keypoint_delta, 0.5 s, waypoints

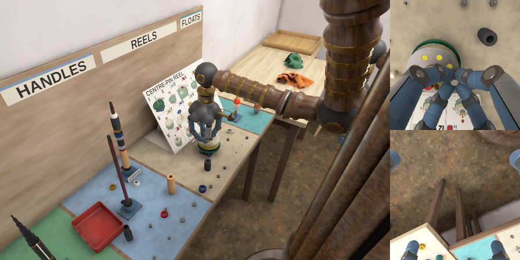R 559 579 761, 0 100 0, -95 0 31, 195, tips 0 -110 179, 109 0 179, 0 109 179, -109 0 179. L 39 659 761, 0 100 0, 20 0 -98, 9, tips 0 14 179, 15 0 179, 0 -14 179, -13 0 179. Base. Camera 764, 0 63 78, 100 0 0

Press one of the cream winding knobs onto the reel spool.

R500500500 L501488500501499492498499508t500505499i503500500m500495500r495500500 B500500500
